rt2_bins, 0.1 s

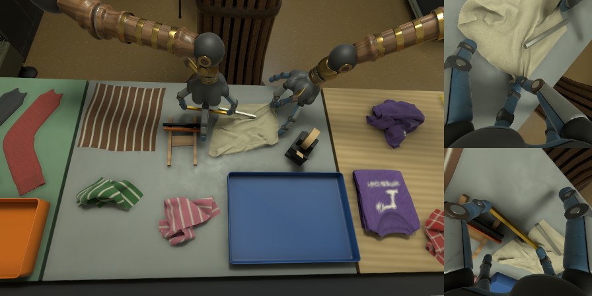R 436 -123 52, 0 0 -100, 11 99 1, 144, tips 0 -85 179, 116 0 177, 0 79 179, -116 0 177. L 391 144 28, 0 -45 -89, 7 -89 45, 0, tips 0 11 182, 116 0 177, -2 -4 181, -115 0 177. Base. Camera 890 -125 800, -37 7 -93, 1 100 7

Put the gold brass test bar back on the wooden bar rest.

0 133 114 128 128 127 132 86 128 128 128 128 128 128 128 128 128 128 128 128 128 128 128 128 128 128 255 128 128 128 128 128 128 128 128 128 128 128 128 128 128 128
